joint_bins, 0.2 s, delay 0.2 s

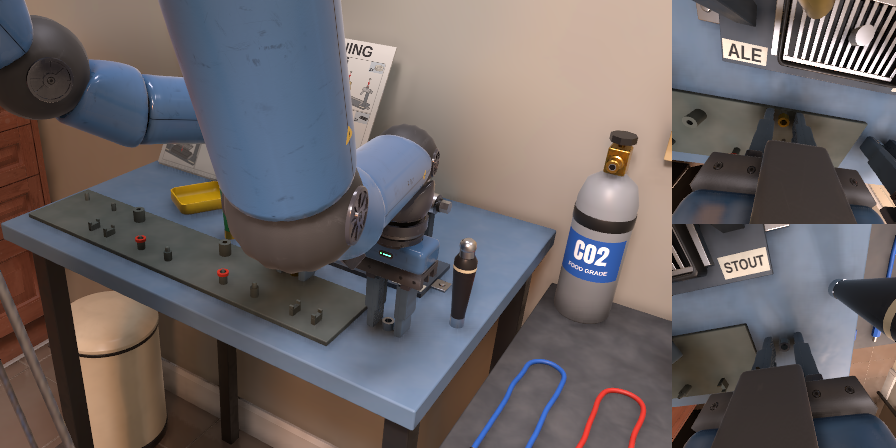R joints -12 15 68 0 -82 12, 511 -125 853, 0 0 -100, 0 -100 0, 28. L joints -21 25 55 0 -79 21, 537 40 862, 0 0 -100, 0 -100 0, 28. Torso joints 831. Base. Camera -143 -435 1360, 76 46 -46, 54 -84 4

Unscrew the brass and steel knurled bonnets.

128 125 150 128 109 157 110 128 124 151 128 109 93 110 128 128 128 128
